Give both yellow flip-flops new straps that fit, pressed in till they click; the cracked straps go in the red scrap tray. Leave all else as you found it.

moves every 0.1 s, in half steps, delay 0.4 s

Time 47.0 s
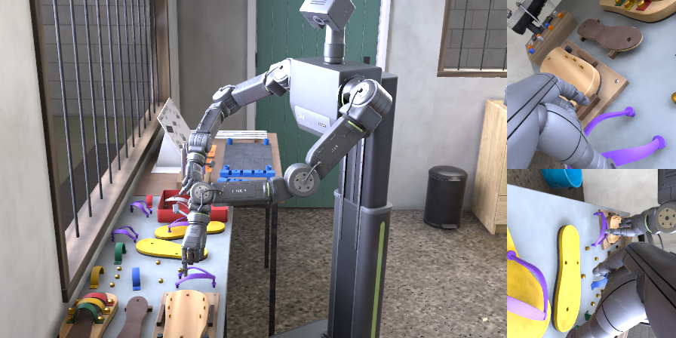C520 R442695709448583478540500408055t513493604i513584605m505537562r492534555l482533550e475635807 L453713624500600500518500598056t513507604i513414605m505463562r492466555l482467550e533659656

hold
hold
R503500497 L506498501
hold
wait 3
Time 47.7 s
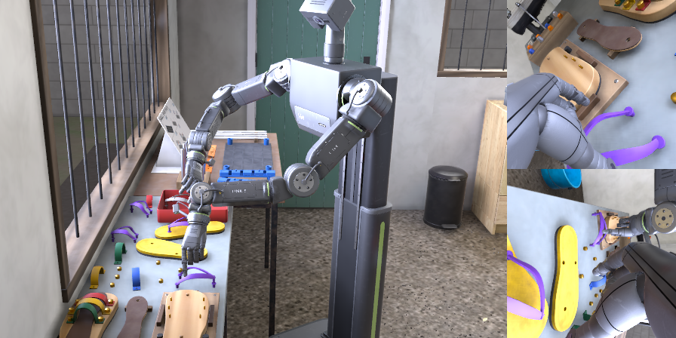C520 R442694709449583478540500408055t513493604i513584605m505537562r492534555l482533550e475635807 L453713624500600500518500598056t513507604i513414605m505463562r492466555l482467550e533659656

L502498500e495492489
Le497488476
Le496484466
Le496484464
hold
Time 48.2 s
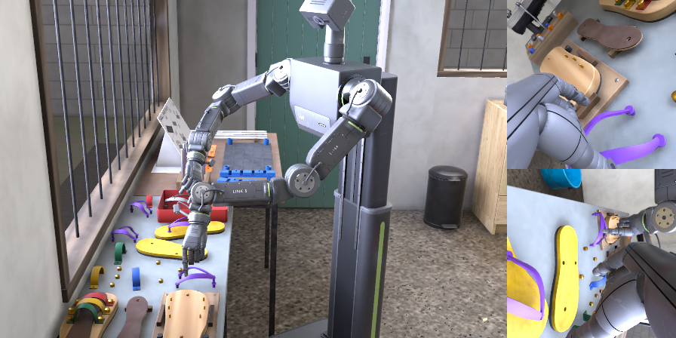C520 R442694709449583478540500408055t513493604i513584605m505537562r492534555l482533550e475635807 L453713624500600500518500598056t513507604i513414605m505463562r492466555l482467550e534660656

hold
L502498500
hold
hold
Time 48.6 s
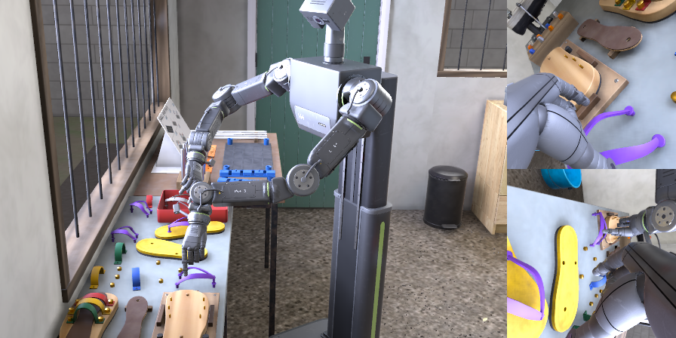C520 R442694709449583478540500408055t513493604i513584605m505537562r492534555l482533550e475635807 L453713624500600500518500598056t513507604i513414605m505463562r492466555l482467550e534658651

L504510499t500494500i500507500
L506522499
L506536499i500506500
L504540499t500496500i500506500
L504532499t500495500i500507500
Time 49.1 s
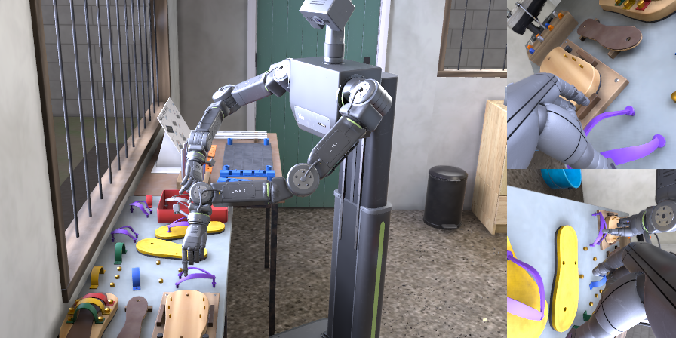C520 R442694709449583478540500408055t513493604i513584605m505537562r492534555l482533550e475635807 L453713624500600500518500598056t513507604i513414605m505463562r492466555l482467550e534657650

L504520499t500494500i500507500
Lt500495500i500506500
Lt500492500i500509500l500500499
Lt501476498i502524497m500500498r500500498l500500498
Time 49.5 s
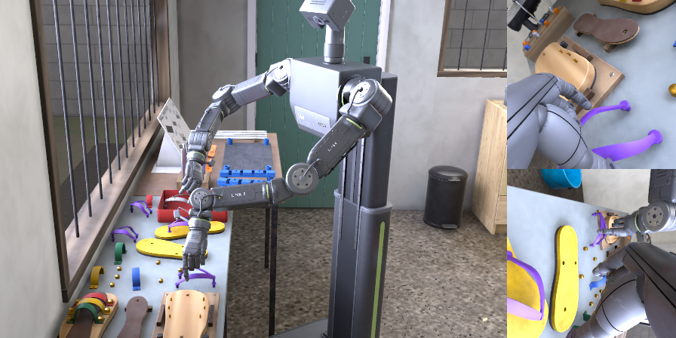C520 R442694709449583478540500408055t513493604i513584605m505537562r492534555l482533550e475635807 L454718624500600500518500598045t513501604i513422605m505463562r492466555l482467550e533657651

Lt503461493i504537491m500500497
Lt503459490i504538488r500500497l501500498
Lt504457487i504540485m500500497l501500498
Lt505459488r500500498
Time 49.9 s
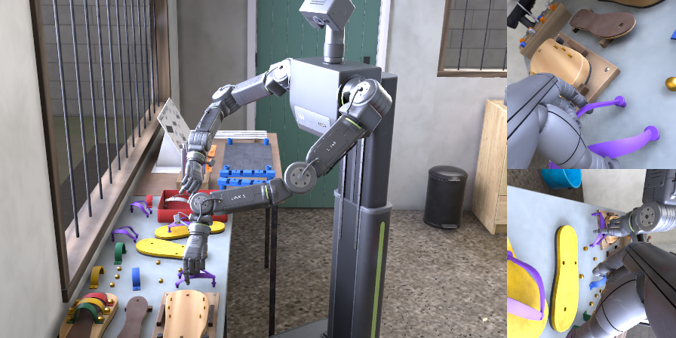C520 R442694709449583478540500408055t513493604i513584605m505537562r492534555l482533550e475635807 L454721624500600500518500598038t513497604i513429605m505463562r492466555l482467550e532657652

R502498500 Lm500500497r500500498l500500498
Lt506461489r500500498l500500498
L502496500
L502484500m500500498r500500498l500499498
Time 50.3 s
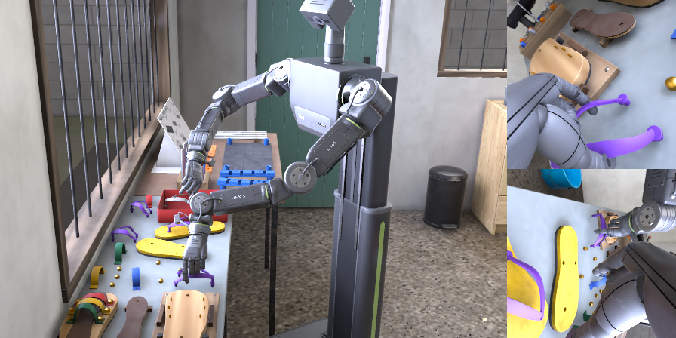C520 R442694709449583478540500408055t513493604i513584605m505537562r492534555l482533550e475635807 L454721624500600500518500598030t511491604i518434605m505463559r492466553l482467548e532657652

L504466499
L502440501500504502500e516514498
L500418502500512502500i503539486m500500498r500499499l500499499e518530535
L504408499498534500500e531536528
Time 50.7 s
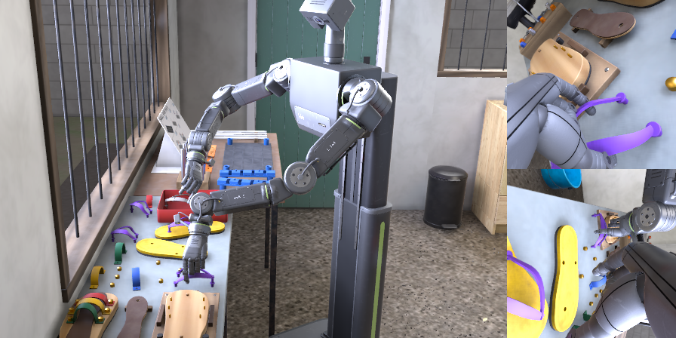C520 R442694709449583478540500408055t513493604i513584605m505537562r492534555l482533550e475635807 L454721624500600500518500598030t513490604i515433604m505462557r492467550l482467545e532656652

L509410496498560499500
L509414494498584499500
L505420495498596500500m500500498r500499499l500500499
L503432497500588500500e540494423
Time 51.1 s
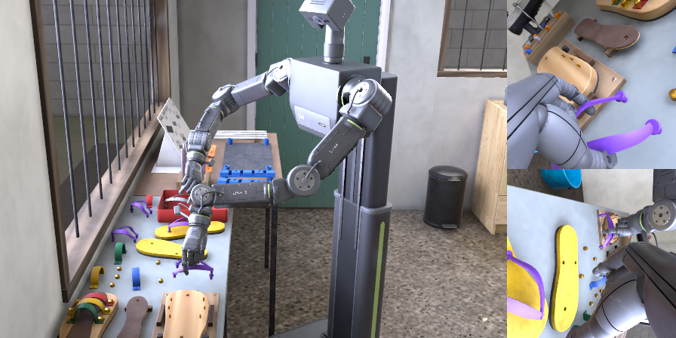C520 R442694709449583478540500408055t513493604i513584605m505537562r492534555l482533550e475635807 L453712625499600501521499598030t514490604i515433604m505462555r492466549l482466544e535659652

L502448500500570500500e529482420
L502468501500542500500e517480439
hold
hold
